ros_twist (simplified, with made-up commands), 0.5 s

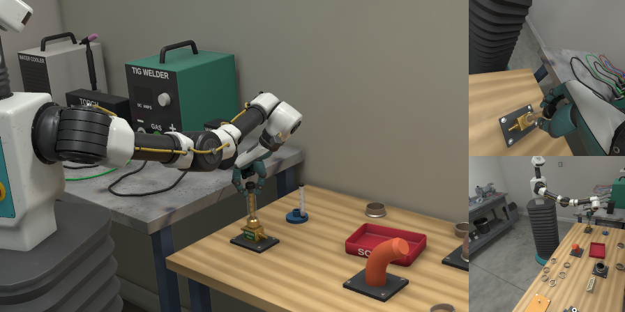R 548 -321 157, 0 0 -100, -22 97 0, 18, tips 16 29 124, 24 62 125, 6 63 126, -10 42 56, -22 42 51. Base. Camera -1141 -976 916, 87 36 -34, 35 -93 -8

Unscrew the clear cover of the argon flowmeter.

twist: {linear: {x: 0.001, y: 0.001, z: -0.008}, angular: {x: 0.01, y: -0.01, z: -0.36}}
gripper: {position: 0.030}
thumb: {thumb_x: 0.004, thumb_y: -0.036, thumb_z: 0.009}
index: {index_x: 0.003, index_y: 0.029, index_z: 0.004}
middle: {middle_x: 0.001, middle_y: 0.029, middle_z: 0.007}
ring: {ring_x: 0.001, ring_y: -0.003, ring_z: 0.005}
little: {little_x: -0.001, little_y: 0.000, little_z: 0.004}
cmd_vel: {linear: {x: 0.000, y: 0.000}, angular: {z: 0.000}}
